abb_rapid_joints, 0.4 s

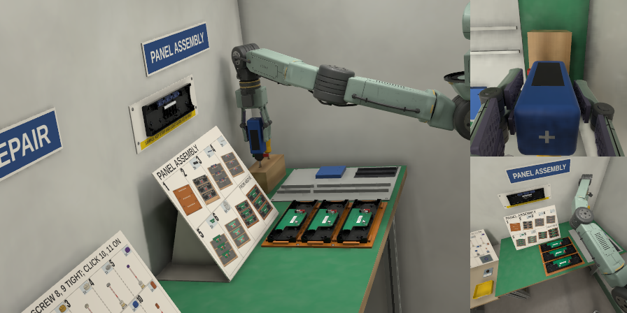R joints -21 109 93 52 73 99 53, 874 -65 169, 0 0 -100, 100 10 0, 54. Torso joints 599. Base. Camera -59 1842 694, 45 -85 -27, -89 -44 -13
MoveAbsJ [-21.4,109.0,93.3,52.4,72.8,99.2,52.7], vmax, fine, tool0;
g_MoveTo 54.3;
Set_torso [599.2];
Set_base [0.0,0.0,0.0];

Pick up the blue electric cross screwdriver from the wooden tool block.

MoveAbsJ [-21.9,108.4,93.4,53.3,72.9,98.4,52.3], vmax, fine, tool0;
